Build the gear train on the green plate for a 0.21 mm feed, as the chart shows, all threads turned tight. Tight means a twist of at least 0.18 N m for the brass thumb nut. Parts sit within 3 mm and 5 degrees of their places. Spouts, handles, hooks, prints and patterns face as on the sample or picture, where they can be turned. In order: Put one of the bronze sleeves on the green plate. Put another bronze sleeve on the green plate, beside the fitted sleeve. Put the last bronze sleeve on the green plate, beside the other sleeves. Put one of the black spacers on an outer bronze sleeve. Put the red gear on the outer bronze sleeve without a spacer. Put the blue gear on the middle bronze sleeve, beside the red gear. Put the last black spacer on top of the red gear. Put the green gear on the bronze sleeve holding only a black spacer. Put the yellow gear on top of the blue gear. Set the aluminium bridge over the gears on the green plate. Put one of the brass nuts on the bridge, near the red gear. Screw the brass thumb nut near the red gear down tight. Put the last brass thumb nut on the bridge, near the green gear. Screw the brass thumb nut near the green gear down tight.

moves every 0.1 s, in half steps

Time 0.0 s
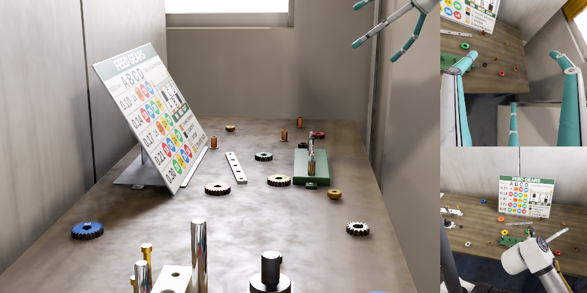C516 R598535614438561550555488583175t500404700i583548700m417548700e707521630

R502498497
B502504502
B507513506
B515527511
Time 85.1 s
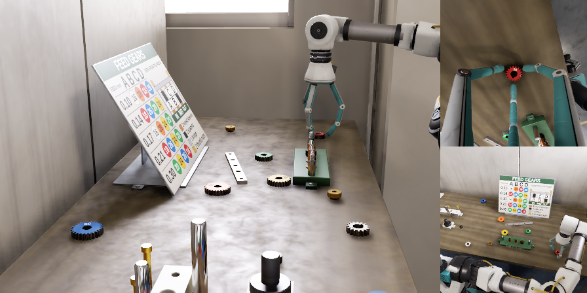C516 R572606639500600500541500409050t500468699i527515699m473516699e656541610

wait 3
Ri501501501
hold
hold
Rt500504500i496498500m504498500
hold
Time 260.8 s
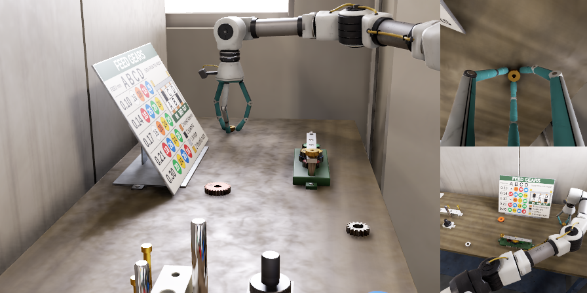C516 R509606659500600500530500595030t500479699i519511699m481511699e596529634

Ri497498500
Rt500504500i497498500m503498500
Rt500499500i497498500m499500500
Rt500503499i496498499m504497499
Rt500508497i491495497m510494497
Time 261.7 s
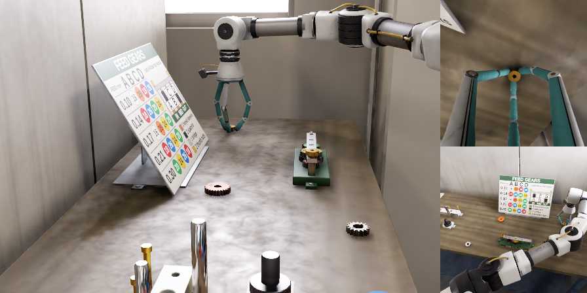C516 R509606659500600500530500595023t500484698i516510699m483510699e596529634

R512430489506492509500t500509498m513493496
R523420474514484516500e561478524
R536424459524472522500e593470533
R548432443531460529500e621470536
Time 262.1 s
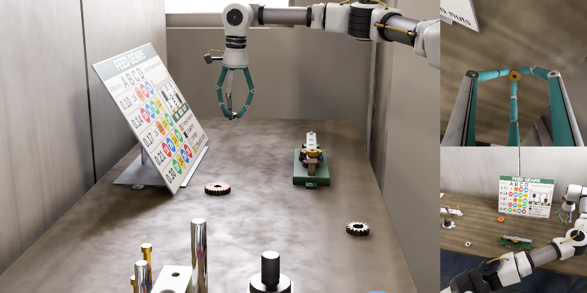C516 R511594657492599507522495597024t500483699i517509699m484510699e607525638

R566440418537442528500e632468531
R583444394538424522500e633470522
R597452372536408506500e613474512
R602460361530400490500e585478504
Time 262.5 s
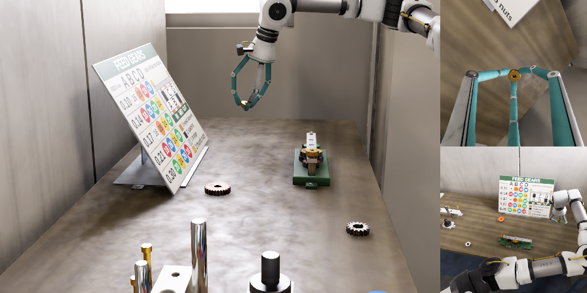C516 R522584642472594522484473595024t500483699i517509699m484510699e630518643

R603470359526394478500e559482500
R603478359524392473500e542488498
R603486359521392471500e532492499
R603494359516392467500i487494496m513492496e514496500
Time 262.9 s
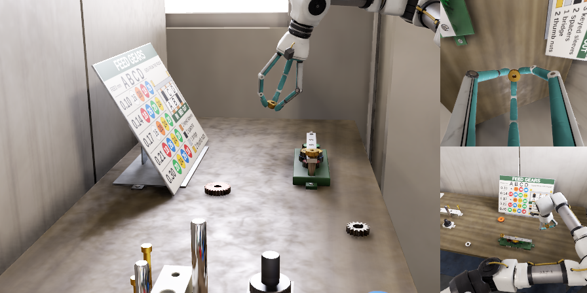C516 R539580618471594520429465561023t500483699i517509699m484510699e641515642

R594500370506398461500e490502501
R581508386496406455500
R562514409487424454500
R544518431483442456500
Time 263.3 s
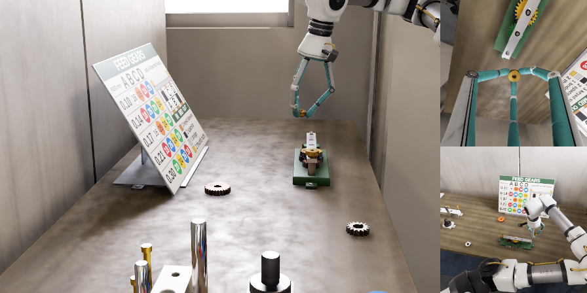C516 R555581597486599508402485512023t500483699i516510699m483510699e638515642

R528524456485462467500
R515530476491480480500
R507526488
hold
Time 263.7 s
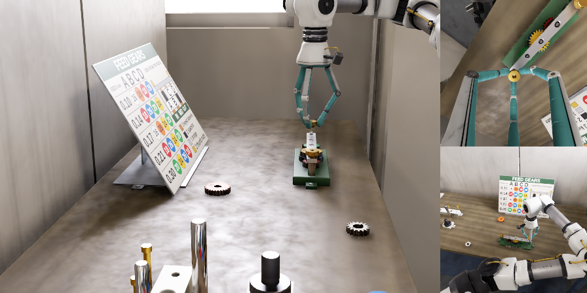C516 R559587591500600500400500495023t500483699i516510699m483510699e632516642

hold
hold
hold
R503498499500496500500
R503498499500488500500
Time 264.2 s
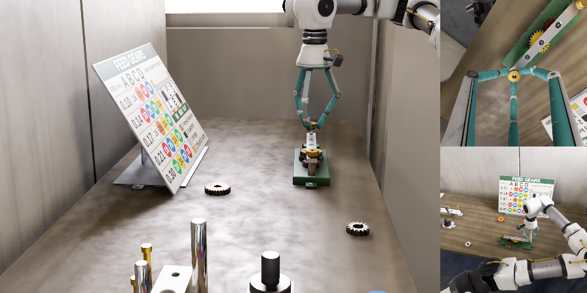C516 R559587591500600500400500494023t500483699i516510699m483510699e632517642

R503498499500478500500
R504498498500468500500i489492496m514493495
R504498498500464500500
R504500498500464500500
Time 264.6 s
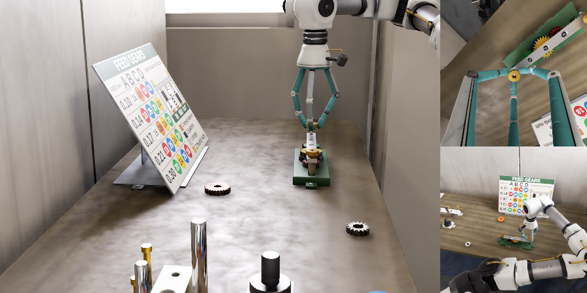C516 R559587591500600500403500476023t500483699i517509699m484510699e632517643

R504502498500474500500
R504506498500484500500
R504508498i487494496m513492495
R501510498e502510504
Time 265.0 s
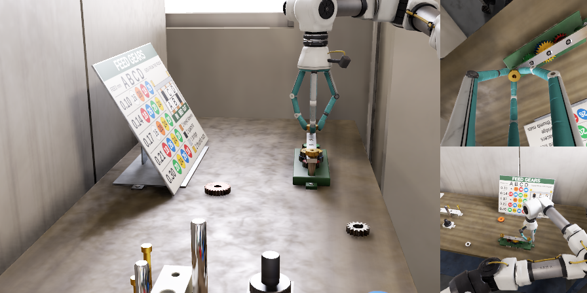C516 R560589591501600500406501467023t500483699i517510699m484510699e632518643

R501508498
hold
R501504498500500500500
hold
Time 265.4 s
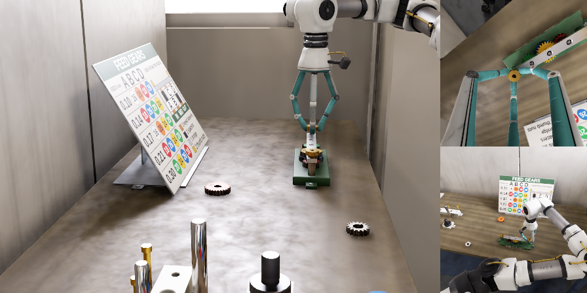C516 R560589591500600500406500467023t500483699i517509699m484509698e632519643

hold
R501494498
R501488498500500500500
R501488498
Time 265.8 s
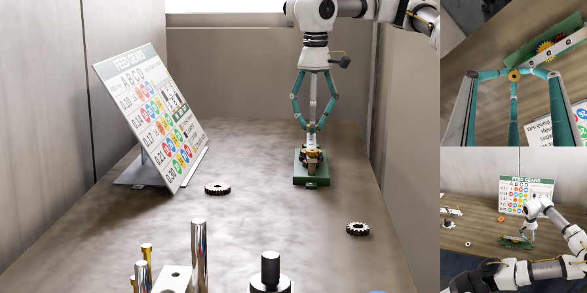C516 R559589591500600500406500467023t500483699i517510699m484510699e632519643

hold
hold
R503496499
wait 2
R500500500
R499502502
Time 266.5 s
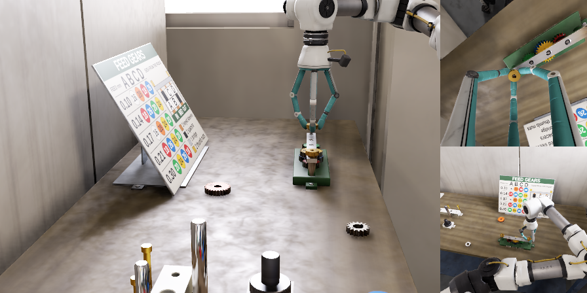C516 R559588591500600500406500467023t500483699i517510699m484510699e632519643

R499506502
R500508500
R503506499
R503502499
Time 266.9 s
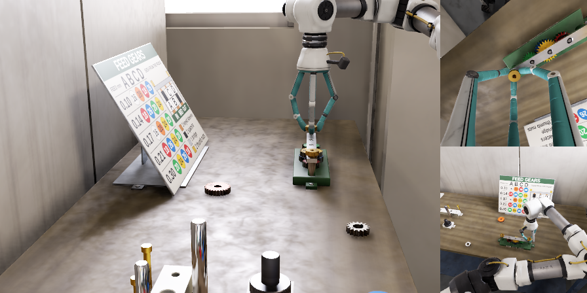C516 R559590591500600500406500467023t500483699i517510699m484510699e632519643

hold
hold
R501500498500512500500
R501500498500530500500
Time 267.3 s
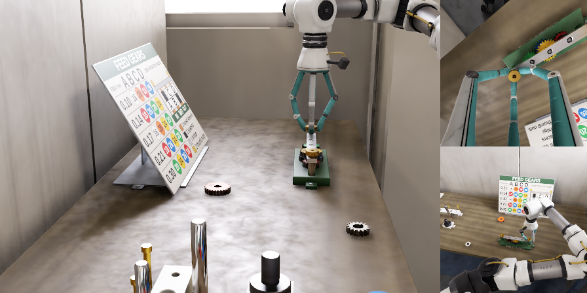C516 R559590591500600500405500470023t500483699i517510699m484510699e632519643

R501500498500570500500m512491495
R501500498500608500500e502484497
R501500498500636500500
R500500500500648500500
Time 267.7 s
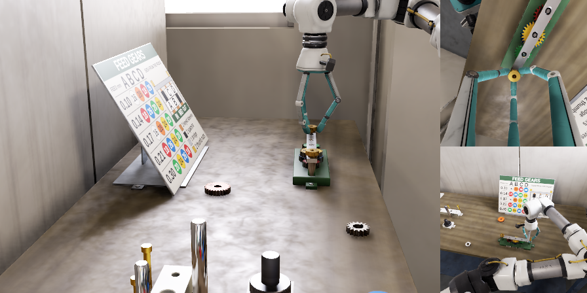C516 R559590591500600500405500531023t500483699i517509699m484509698e632516642

R500500500500652500500e502472494
R500500500500652500500
R500500500500652500500
R502500501500652500500
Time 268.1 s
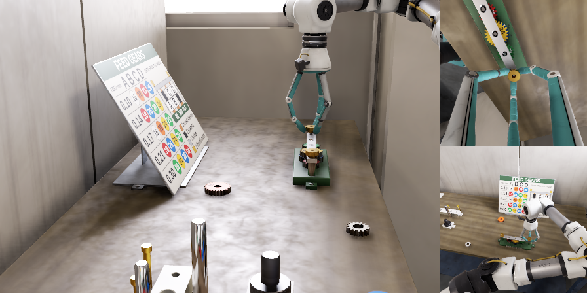C516 R559590591500600500464500593023t500483699i517509699m484509698e633510641

R502500501500652500500i487495496m511493496e503464488
R502500501500652500500
R502500501500652500500
R503500502501652498500e499458483
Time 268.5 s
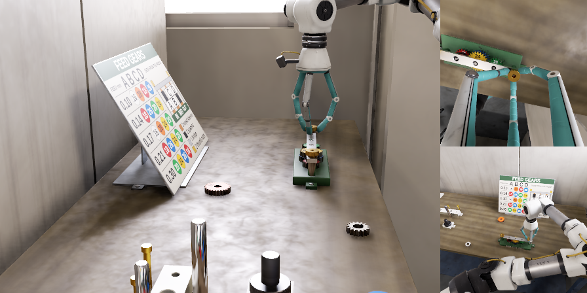C516 R559590591500600500550501586023t500483699i516509699m484509698e633503639

R504500500501652498500
R504500500501650498500
R504500500500650500500
R504500500500650500500e500450474
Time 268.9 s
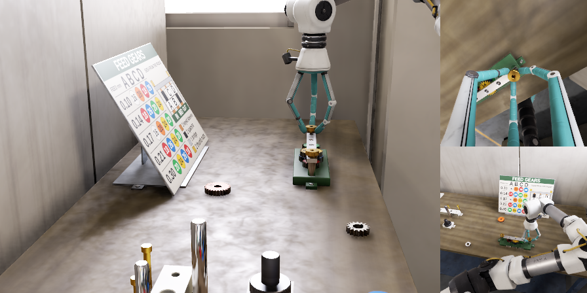C516 R558590591500600500599500516023t500483699i516509699m483509698e634494635

R504500500500652500500
R504500500500652500500e496472483
R506498499500652500500e496480488
R504498498500652500500e496500500
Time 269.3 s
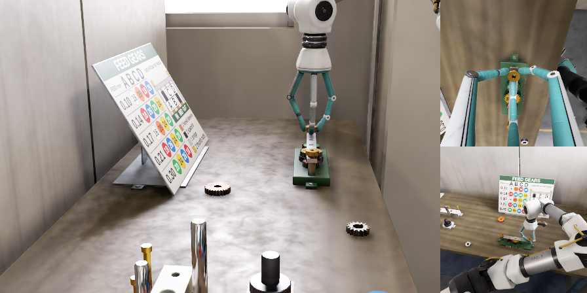C516 R559590591500600500574500433023t500483699i516509699m483509698e634488631

R504498498498652499500e495508504
R504500498498650499500e494504501
R503500499498650499500e498506503
R503498499500650500500e495488492
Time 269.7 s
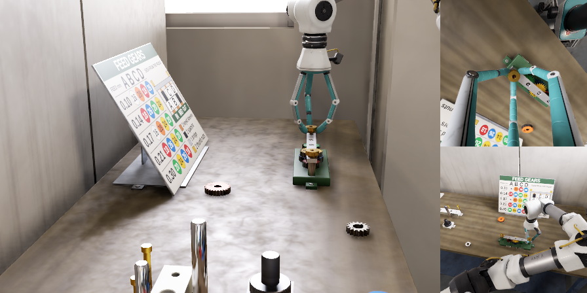C516 R559590591500600500494500400023t500483699i516510699m483509698e634487631

R501498498500650500500
R501498498500642500500
R501498498500600500500
R501498498500552500500
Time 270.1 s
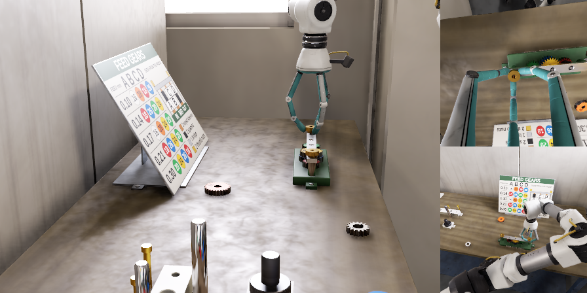C516 R559590591500600500428500431023t500483699i516510699m483509698e633480626

hold
Rt500510497i489493496m513493496
hold
Rt500507498i491495497m510495497
Rt500503499i497498499m503498499
R501500498500496500500t500499500i500501500m499500500
R501500498500486500500t500499500i501501500m499501500e499518513
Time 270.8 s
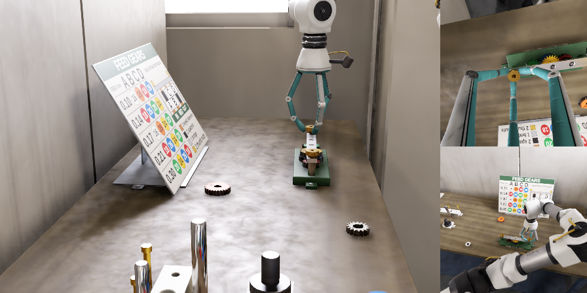C516 R559590591500600500426500433025t500482699i517510699m482509699e633479625

R501498498500468500500t500498500i501501500m498501500
R503498499499432502500t500498500i502501500m498501500
R503498499499394502500t500496500i503502500m497502500
R503498499500368500500t500496500m499501500e500562540
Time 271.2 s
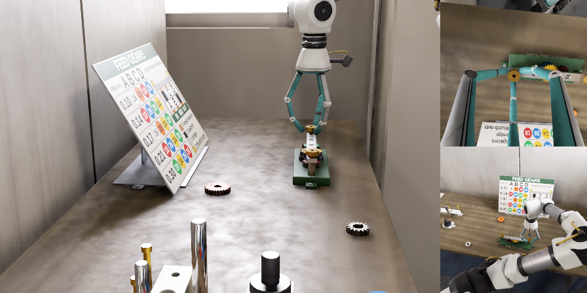C516 R559590591500600500453500412031t500479699i519512699m480511699e634484629

R501498498502358501500t500497500i502501500m499501500
R501498498502356501500t500498500
R502498497502356501500e495560530
R504496498500356500500
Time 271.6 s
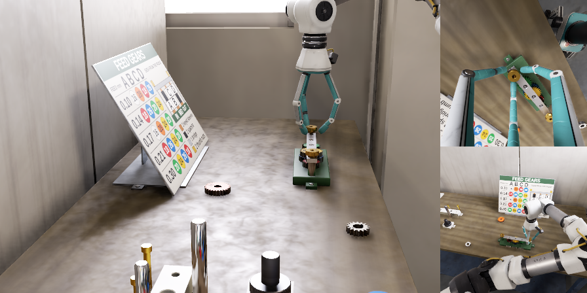C516 R559590591500600500535500406036t500475699i521513699m479512699e634494635

R501496498500356500500
R501498498502356501500
R501498498502356501500e493548519
R504498498502356501500
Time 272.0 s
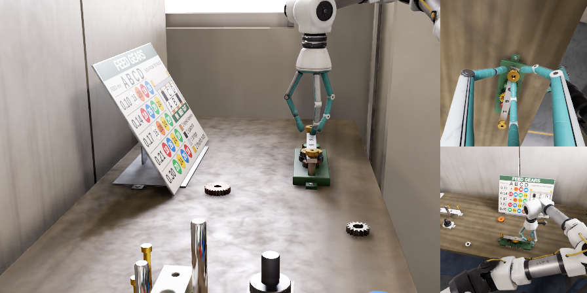C516 R559590591500600500594500465036t500475699i521513699m479512699e634502638

R503498499500356500500
R503498499500356500500e494540513
R501496498500356500500
R502496497502356501500e493542512
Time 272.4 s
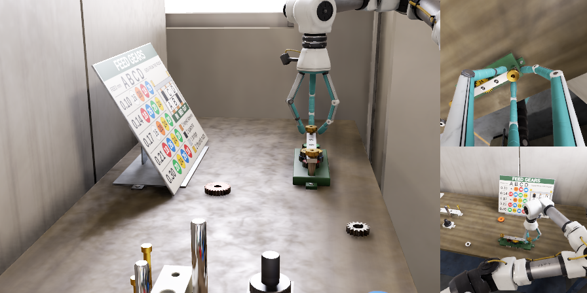C516 R559590591500600500588500548036t500475699i521513699m479512699e633509641

R501496498502356501500
R501498498502356501500
R503498499500356500500e493536507
R501498498500356500500
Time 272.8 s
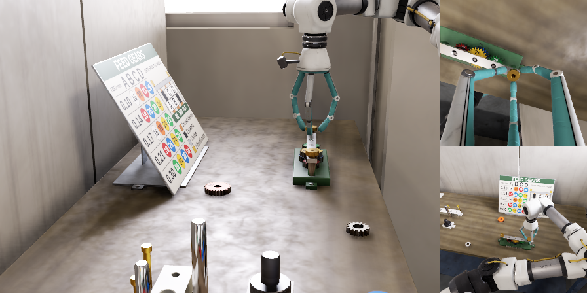C516 R559590591500600500521500598036t500475699i521513699m479512699e632515642

R503496499500356500500
R503498499500356500500e495528504
R504498498500356500500
R502498497500356500500
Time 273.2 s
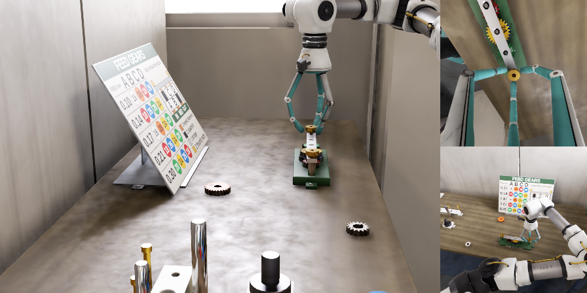C516 R559590591500600500440500580036t500475699i521513699m479512699e632520643

R501496498500356500500e492528505
R501496498502356501500
R501496498500364500500
R503498499500404500500
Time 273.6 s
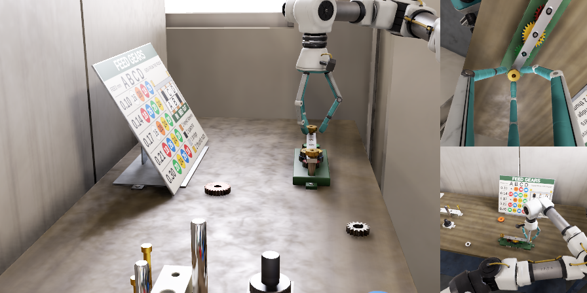C516 R559590591500600500400500508036t500475699i521513699m479512699e631524644

R501498498500448500500
R501498498
hold
hold
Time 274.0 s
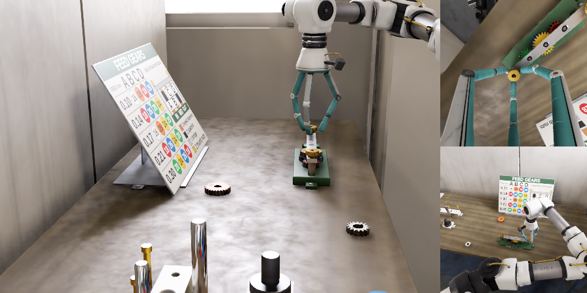C516 R559590591500600500401500485036t500475699i521513699m479512699e631524644

R503498499500504500500t500502500i499499500m501500500
R503498499500506500500t500504500i497498500m503499500
R503498499500508500500t500504500
R501496498500512500500t500504501i497498501m503498501
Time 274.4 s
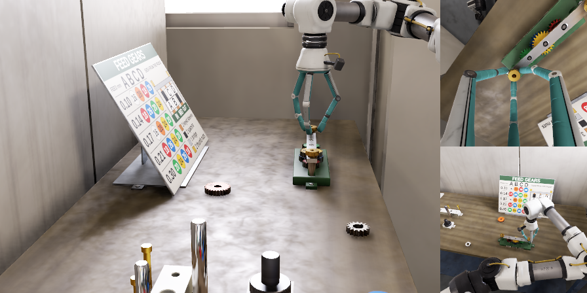C516 R559590591500600500401500489029t500479699i519511699m482511699e631524644

R502496497500522500500t500504501i497498501m503498501e500502500
R501496498500540500500t500505500i496498500m503498500
R501498498500574500500t500502499i499500500m505497500
R501498498500608500500t500505498i495498498m504497498e503488499
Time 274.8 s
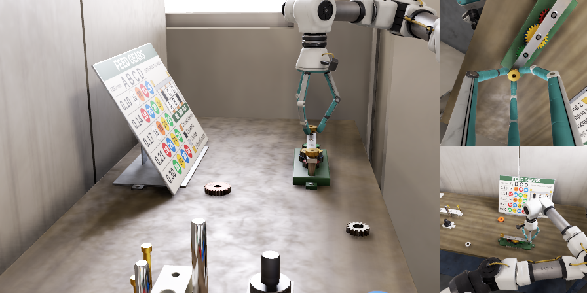C516 R559590591500600500402500518026t500481700i518510700m484510700e631524644

R503498499500630500500t500509497i489495496m509494497
R504498498500640500500t500512496i486493495m511493495
R501498498500642500500t500510497i489494497m509494497e502482497
R501498498500642500500
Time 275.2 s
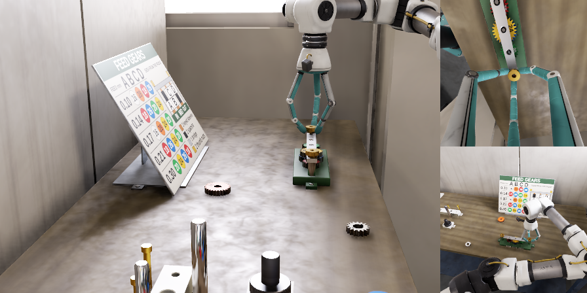C516 R559590591500600500446500584024t500482699i517510700m485509699e631520643

R501498498500642500500t500511497i488493496m510493496
R501498498500642500500i487492496m511492496e503474495
R503498499500642500500t500512496i487492495m512492495
R502498501500642500500t500513496i486491495m513492495
